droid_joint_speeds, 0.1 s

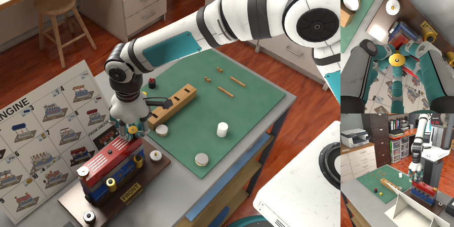R joints -33 29 98 0 53 -50, 527 302 187, 0 0 -100, 13 99 0, 23, tips 0 -19 146, 18 -5 147, 12 16 146, -11 16 146, -19 -6 146. Torso joints 757. Base. Camera 43 588 951, 47 -41 -78, -65 -76 1

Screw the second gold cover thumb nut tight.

[0.00, 0.00, 0.00, 0.00, 0.00, 1.93, 0.95, 0.000, 0.000, 0.000, 0.000, 0.000, 0.000, 0.000, 0.000, 0.000, 0.000, 0.000, 0.000, 0.000, 0.000, 0.000, 0.000, 0.000, 0.000, 0.00]
